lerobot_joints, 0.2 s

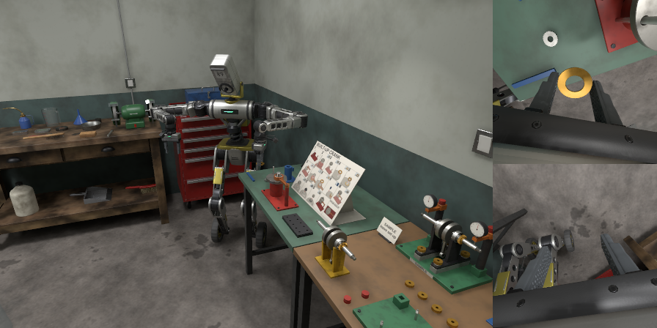R joints 62 80 -61 127 -93 93 -134, 329 -320 132, 0 0 -100, 0 -100 0, 70. L joints 87 57 -85 104 -91 93 133, 438 263 146, 0 -1 -100, 100 -7 0, 45. Torso joints 375. Base. Camera 2115 588 850, -90 -22 -39, -23 97 -2
{"right_j1.pos": 61.7, "right_j2.pos": 80.3, "right_j3.pos": -61.3, "right_j4.pos": 127.3, "right_j5.pos": -93.1, "right_j6.pos": 93.1, "right_j7.pos": -134.2, "right_grip.pos": 64, "left_j1.pos": 86.9, "left_j2.pos": 57.3, "left_j3.pos": -84.9, "left_j4.pos": 104.4, "left_j5.pos": -90.6, "left_j6.pos": 92.6, "left_j7.pos": 133.2, "left_grip.pos": 41, "t1.pos": 375.4, "forward.pos": 0.0, "left.pos": 0.0, "turn_left.pos": 0.0}

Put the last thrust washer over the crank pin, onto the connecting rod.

{"right_j1.pos": 61.6, "right_j2.pos": 80.3, "right_j3.pos": -61.4, "right_j4.pos": 127.2, "right_j5.pos": -93.2, "right_j6.pos": 93.1, "right_j7.pos": -134.3, "right_grip.pos": 64, "left_j1.pos": 89.7, "left_j2.pos": 55.8, "left_j3.pos": -83.4, "left_j4.pos": 94.7, "left_j5.pos": -89.6, "left_j6.pos": 96.3, "left_j7.pos": 129.6, "left_grip.pos": 37, "t1.pos": 375.6, "forward.pos": 0.0, "left.pos": 0.0, "turn_left.pos": 0.0}
